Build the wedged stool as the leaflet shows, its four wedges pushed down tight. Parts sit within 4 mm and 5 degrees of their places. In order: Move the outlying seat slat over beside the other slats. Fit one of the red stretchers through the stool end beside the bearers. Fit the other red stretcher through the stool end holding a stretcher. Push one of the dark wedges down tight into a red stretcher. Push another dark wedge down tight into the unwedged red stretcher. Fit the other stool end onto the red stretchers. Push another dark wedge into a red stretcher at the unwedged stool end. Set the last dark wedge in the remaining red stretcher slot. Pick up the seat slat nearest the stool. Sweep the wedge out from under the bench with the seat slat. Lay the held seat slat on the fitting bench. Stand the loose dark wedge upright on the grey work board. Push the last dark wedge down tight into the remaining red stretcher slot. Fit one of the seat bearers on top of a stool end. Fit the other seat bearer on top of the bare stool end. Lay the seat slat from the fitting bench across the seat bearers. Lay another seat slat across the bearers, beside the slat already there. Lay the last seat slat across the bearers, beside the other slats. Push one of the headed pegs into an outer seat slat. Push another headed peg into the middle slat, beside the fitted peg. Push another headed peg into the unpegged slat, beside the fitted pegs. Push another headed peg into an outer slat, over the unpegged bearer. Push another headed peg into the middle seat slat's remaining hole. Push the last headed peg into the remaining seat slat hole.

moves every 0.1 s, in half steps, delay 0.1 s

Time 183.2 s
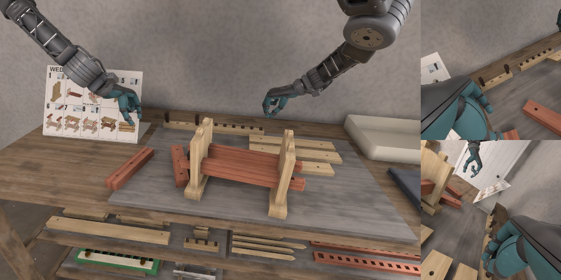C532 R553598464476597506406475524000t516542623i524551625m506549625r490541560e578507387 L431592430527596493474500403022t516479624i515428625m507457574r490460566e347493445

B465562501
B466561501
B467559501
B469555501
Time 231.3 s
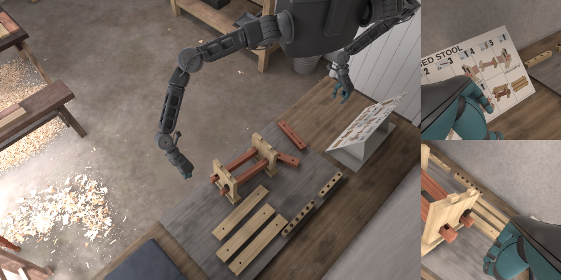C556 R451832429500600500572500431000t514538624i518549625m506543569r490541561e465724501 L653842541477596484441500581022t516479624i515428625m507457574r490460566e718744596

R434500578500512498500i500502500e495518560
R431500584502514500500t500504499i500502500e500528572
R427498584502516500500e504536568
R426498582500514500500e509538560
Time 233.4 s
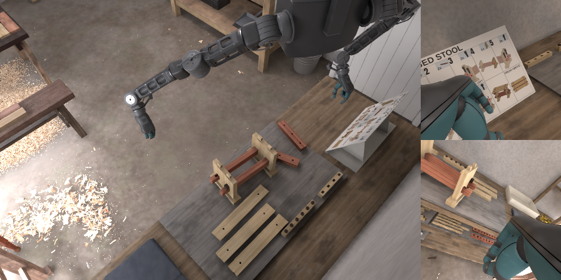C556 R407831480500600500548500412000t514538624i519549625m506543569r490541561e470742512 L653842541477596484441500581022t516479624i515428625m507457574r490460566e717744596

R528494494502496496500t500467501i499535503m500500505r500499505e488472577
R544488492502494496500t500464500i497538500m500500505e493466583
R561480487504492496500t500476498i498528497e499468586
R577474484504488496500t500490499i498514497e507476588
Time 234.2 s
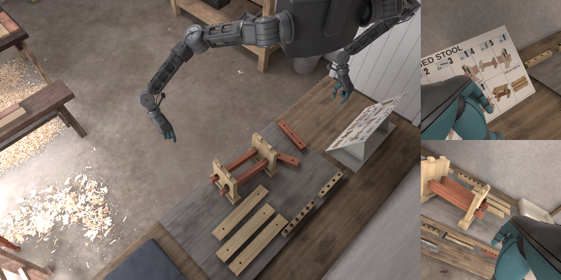C556 R436821475506600507560502420050t515502624i515591626m506543574r490540566e472735545 L653842541477596484441500581022t516479624i515428625m507457574r490460566e717744596

R603468476504484492500e534536540
R603468476504484492500e536544530
R603468478506486492500e539552522
R601468480506486492500t500501500i500499500e541558512
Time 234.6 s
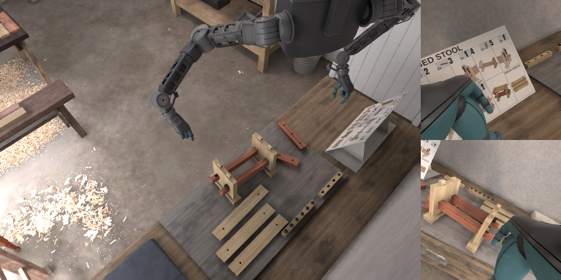C556 R457815470510599511568502427050t515502624i516591625m506543574r490540566e480744552 L653842541477596484441500581022t516479624i515428625m507457574r490460566e717744596

R601468478506486492500e542564502
R601468478506486492500e540560496
R601468478506486492500e524536493
R597468481506486494500e508512494
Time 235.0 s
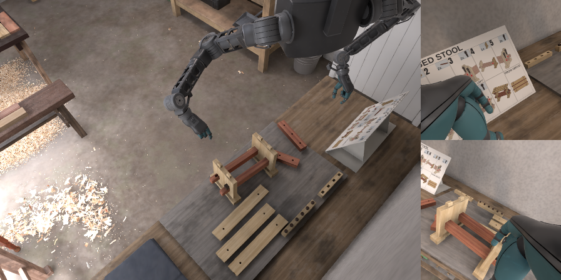C556 R479808466513598516575501434049t515503624i516591625m506543574r490540566e487755552 L653842541478596484441500581022t516479624i515428625m507457574r490460566e717744596

R587472481506486494500
R575476484506488494500
R555482489504492494500
R538488492502496496500
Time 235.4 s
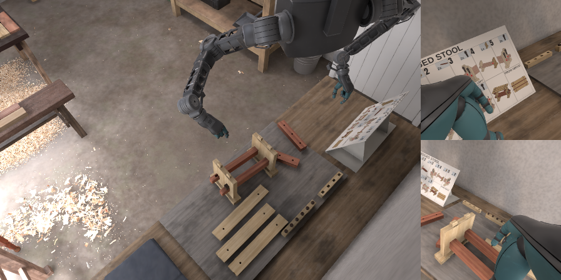C556 R495802463515597521581500441049t515503624i516591625m506543574r490540566e487755551 L653842541477596484441500581022t516479624i515428625m507457574r490460566e717744596

R518494497
hold
hold
hold
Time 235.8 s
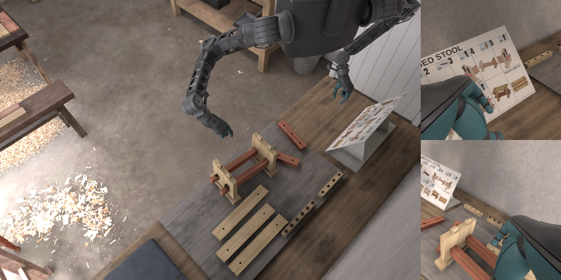C556 R497802463516597521581500441049t515503624i516591625m506543574r490540566e487755550 L653842541477596484441500581022t516479624i515428625m507457574r490460566e717744596

hold
L500500498
L496500494
L493500486498502502500
L489502481496504504500
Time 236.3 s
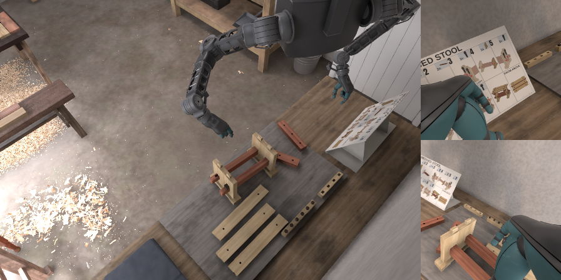C556 R497802463516597521581500441049t515503624i516591625m506543574r490540566e487756550 L652842539477596483442500581022t516479624i515428625m507457574r490460566e717744596

L487502475494504504500
L482502471494504504500e497518488
R500500500 L478500465494506504500e499520486
L478500457492508506500e497522484
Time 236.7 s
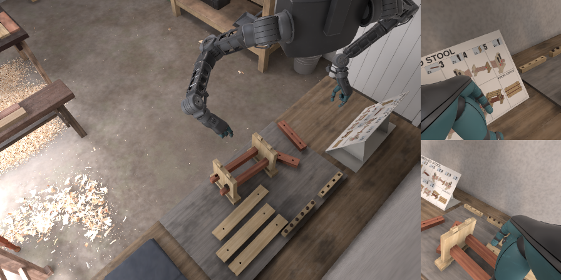C556 R497802463516597521581500441049t515503624i516591625m506543574r490540566e487755550 L648842532473594480445502584022t516479624i515428625m507457574r490460566e716748594

L471498452492510506500e495524484
L469496446490512507500e495528480
L464492438488512509500e495530476
L462490436488514509500e494532472
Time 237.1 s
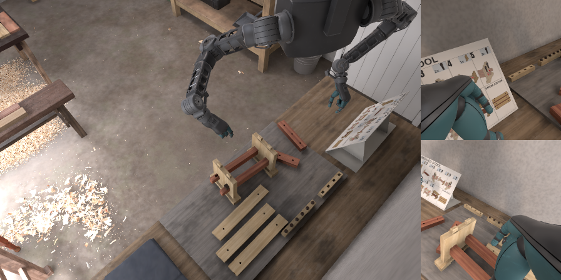C556 R497802463516597521581500441049t515503624i516591625m506543574r490540566e487756550 L642842522467591476451505587022t516479624i515428625m507457574r490460566e715753590

L458486430486516509500e494532468
L454482426484516509500e494536464
L452478423482518509500e494536460
L447472419480520509500e494536456
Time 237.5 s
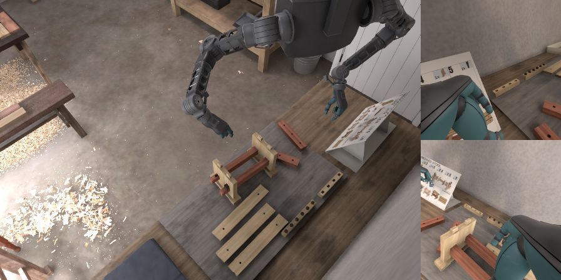C556 R497802463516597521581500441049t515503624i516591625m506543574r490540566e487756550 L632838506458586471461512591022t516479624i515428625m507457574r490460566e714761583

L445464417480524509500e493534450
L441460417478526509500e495534446
L441454417476526507500e495534440
L437446417474528507500e494532434
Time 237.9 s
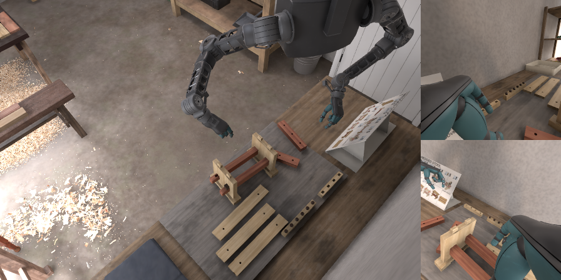C556 R497802463516597521581500441049t515503624i516591625m506543574r490540566e487756550 L619830489448578467477525594022t516479624i515428625m507457574r490460566e712768572

L433438420474530505500e494528428
L434432426472532506500e494524422
L432428432470534504500e495518418
L432424438470536502500e495514414
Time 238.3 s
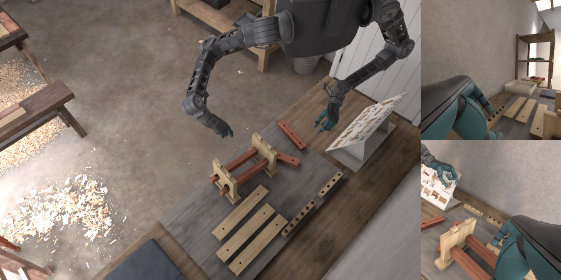C556 R497802463516597521581500441049t515503624i516591625m506543574r490540566e487756550 L605816473437570465497543590022t516479624i515428625m507457574r490460566e711773556

L431420444468536502500e493508410
L431418452466538500500e493502408
L432416460466538498500e493496404
L438416465464538494500e495488402
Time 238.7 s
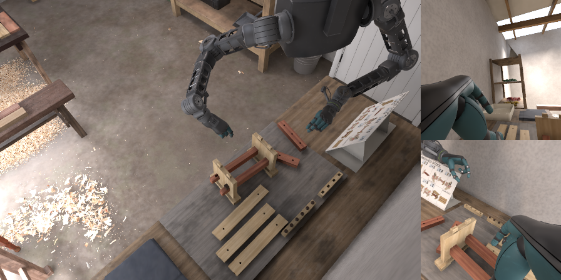C556 R497802463516597521581500441049t515503624i516591625m506543574r490540566e487756550 L590798462428562467520563575022t516479624i515428625m507457574r490460566e710774536

L448416463464534492500e497478402
L461416454464526492500e497470404
L475416439465516492500
L486412431465508490500
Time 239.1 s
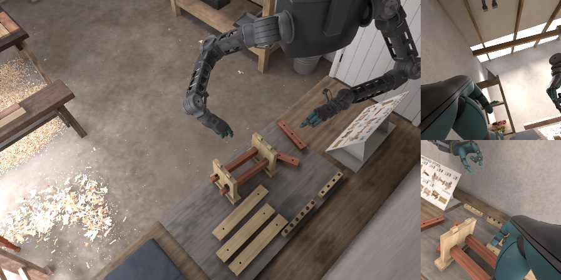C556 R497802463516597521581500441049t515503624i516591625m506543574r490540566e487756550 L581781452426558466537578551022t516479624i515428625m507457574r490460566e709768516

L490406426465502490500e499442412
L492402428465500490500e499434414
L490398434465500490500e498430420
L491398442465500490500e496426426
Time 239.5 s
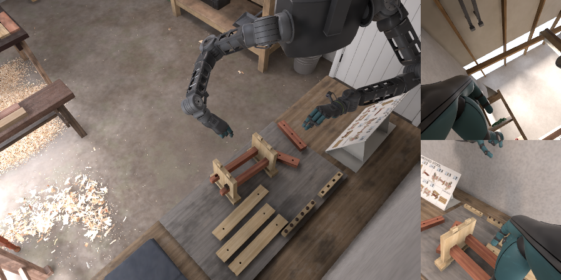C556 R497802463516597521581500441049t515503624i516591625m506543574r490540566e487756550 L580761437430553453544585529022t516479624i515428625m507457574r490460566e709755498

L489396451465498490500e494420432
L488396457465498488500e493418440
L484396463465500488500e493414446
L484398471467500488500e489412453
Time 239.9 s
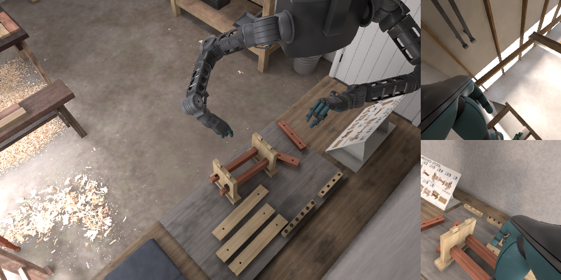C556 R497802463516597521581500441049t515503624i516591625m506543574r490540566e487755550 L577739426434545440551586508022t516479624i515428625m507457574r490460566e708738485

L483398477467498490500e490410459
L483400483469498490500e490410466
L481404489469500490500e486412473
L482408493469498490500e487408479
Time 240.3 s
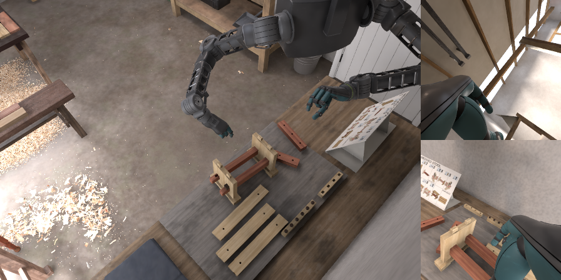C556 R497802463516597521581500441049t515503624i516591625m506543574r490540566e487756550 L574717422438535430558581489022t516479624i515428625m507457574r490460566e705719477

L482412497471498490500e483414483
L482416501473498489500e485418491
L482418505473498489500e482418495
L480426509473498489500e482422499
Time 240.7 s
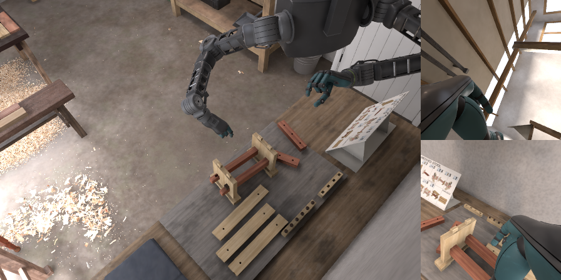C556 R497802463516597521581500441049t515503624i516591625m506543574r490540566e487755550 L570699422441525423564572474022t516479624i515428625m507457574r490460566e702701475

L483430511475498491500e482428503
L483436513477498491500e484430507
L485440513480498493500e487434511
L485444513480496493500
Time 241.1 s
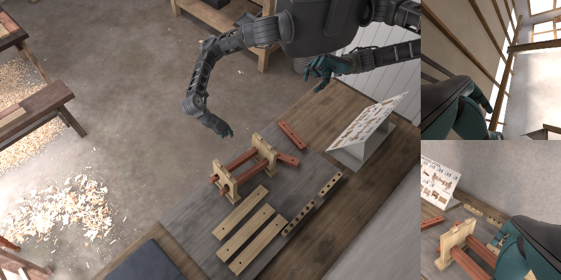C556 R497802463516597521581500441049t515503624i516591625m506543574r490540566e487756550 L566683424444514418569562463022t516479624i515428625m507457574r490460566e698686476

L485450513482496493500
L485454515484498493500e485452513
L489460515484498495500e491456515
L491464515486498495500e489462513
